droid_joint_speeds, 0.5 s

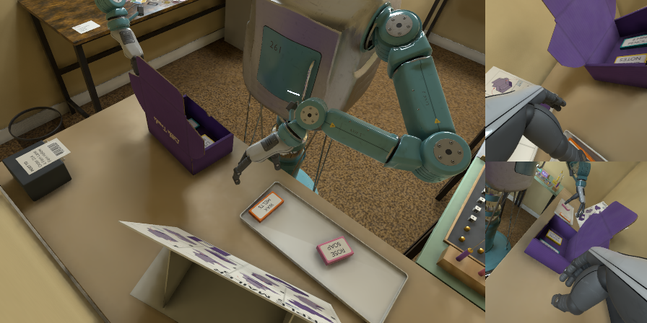R joints 17 84 -20 104 115 -64 -66, 387 -384 136, 0 0 -100, 30 95 0, 26, tips 15 26 125, 21 67 126, 4 68 125. L joints 60 53 -74 134 35 -70 53, 404 136 106, 0 0 -100, -88 47 0, 96, tips 16 13 123, 21 -106 124, 4 -107 125. Torso joints 312. Base. Camera 876 433 790, -52 -39 -76, -66 75 8

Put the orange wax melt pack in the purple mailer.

[0.00, 0.00, 0.00, 0.00, 0.00, 0.00, 0.00, 0.73, 0.000, 0.000, 0.000, 0.000, 0.000, 0.000, 0.000, 0.000, 0.000, -0.17, 0.10, 0.10, 0.05, -0.25, -0.33, 0.57, 0.00, 0.000, 0.000, 0.000, 0.000, 0.000, 0.000, 0.000, 0.000, 0.000, 0.000, 0.000, 0.000, 0.000]
